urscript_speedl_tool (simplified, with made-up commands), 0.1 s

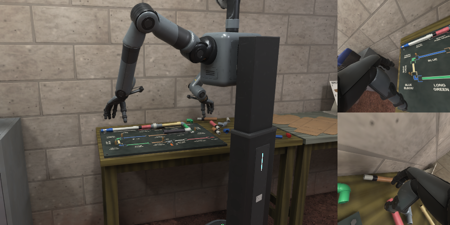R 272 466 1960, 12 98 14, 61 -19 77, 54, tips 17 11 124, 27 82 125, 6 82 125, -13 40 66. L -258 363 1419, 0 100 0, 71 0 -70, 96, tips 17 13 122, 29 -106 123, 6 -107 125, -18 -107 121. Base. Camera 543, 0 23 97, 100 0 0

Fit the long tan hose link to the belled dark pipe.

right: speedl(in_tool([-0.005, 0.106, 0.029, -0.12, 0.10, -0.72]), a=5)
right: rq_move(111)
right: set_thumb([0.000, 0.000, 0.000])
right: set_index([0.000, 0.000, 0.000])
right: set_middle([0.000, 0.000, 0.000])
right: set_ring([0.000, 0.000, 0.000])
left: speedl(in_tool([0.000, 0.000, 0.000, 0.00, 0.00, 0.00]), a=5)
left: rq_move(0)
left: set_thumb([0.000, 0.000, 0.000])
left: set_index([0.000, 0.000, 0.000])
left: set_middle([0.000, 0.000, 0.000])
left: set_ring([0.000, 0.000, 0.000])
set_base([0.000, 0.000, 0.00])
